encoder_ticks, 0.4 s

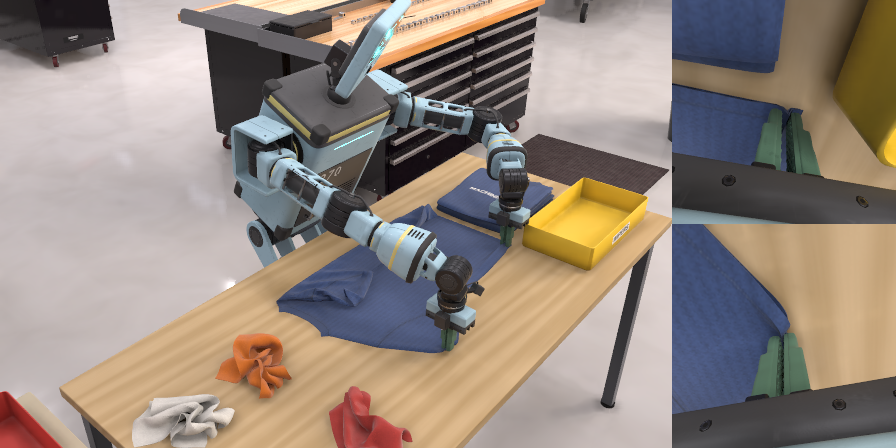R joints 111 12 -113 27 -70 76 -76, 685 -249 14, -1 0 -100, 100 0 -1, 3. L joints 102 43 -88 90 80 -82 -43, 545 257 15, 0 0 -100, 100 0 0, 7. Torso joints 417. Base. Camera 1392 -1380 1138, -59 62 -51, 73 68 -2
3311,2182,757,2359,1251,2907,1180,3,3208,2542,1042,3070,2958,1113,1561,7,417,0,0,2048

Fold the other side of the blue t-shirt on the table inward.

3349,2229,738,2474,1252,2898,1236,5,3212,2548,1044,3082,2959,1108,1567,8,417,0,0,2048
